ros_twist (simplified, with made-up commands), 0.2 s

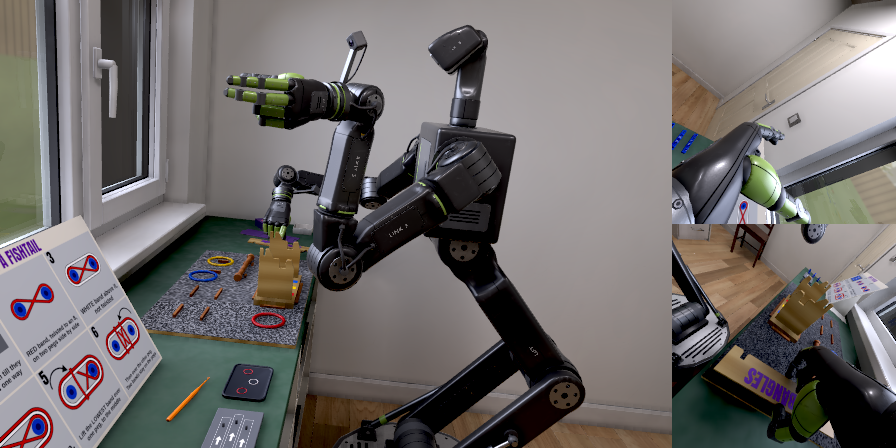R 452 -269 51, 0 1 -100, 1 100 1, 25, tips 17 19 107, 17 72 108, 6 45 63, -10 43 56, -22 42 50. L 456 421 518, 100 6 6, 5 -99 13, 96, tips 15 12 123, 23 -106 124, 6 -106 125, -11 -40 76, -21 -39 79. Base. Camera 285 1239 515, 1 -97 -24, -99 -3 10

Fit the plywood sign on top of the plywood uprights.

right_twist: {linear: {x: 0.000, y: 0.000, z: 0.000}, angular: {x: 0.00, y: 0.00, z: 0.00}}
right_gripper: {position: 0.010}
right_thumb: {thumb_x: 0.000, thumb_y: 0.000, thumb_z: 0.000}
right_index: {index_x: 0.000, index_y: 0.000, index_z: 0.000}
right_middle: {middle_x: 0.000, middle_y: 0.000, middle_z: 0.000}
right_ring: {ring_x: 0.000, ring_y: 0.000, ring_z: 0.000}
right_little: {little_x: 0.000, little_y: 0.000, little_z: 0.000}
left_twist: {linear: {x: 0.000, y: 0.000, z: 0.000}, angular: {x: 0.00, y: 0.00, z: 0.00}}
left_gripper: {position: 0.096}
left_thumb: {thumb_x: 0.000, thumb_y: 0.000, thumb_z: 0.000}
left_index: {index_x: 0.000, index_y: 0.000, index_z: 0.000}
left_middle: {middle_x: 0.000, middle_y: 0.000, middle_z: 0.000}
left_ring: {ring_x: 0.000, ring_y: 0.000, ring_z: 0.000}
left_little: {little_x: -0.001, little_y: -0.005, little_z: -0.012}
cmd_vel: {linear: {x: 0.000, y: 0.000}, angular: {z: 0.00}}
